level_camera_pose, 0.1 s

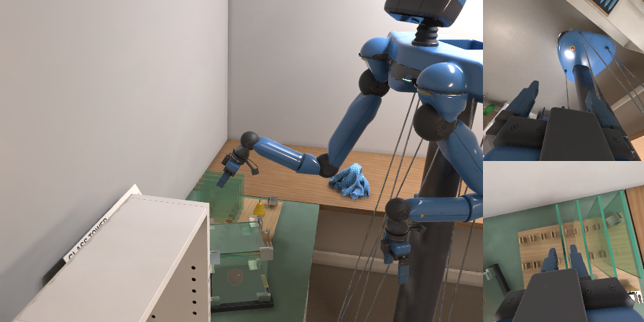R -65 856 1736, -49 87 11, 22 0 98, 27. L 511 922 1254, 12 99 2, -14 0 99, 94. Base. Camera 1060, 1 40 92, 100 -2 0
R484714684451587511522500598027 L628731563512599502486500599094 B500500500

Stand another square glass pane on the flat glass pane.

R481719685451587511521500598027
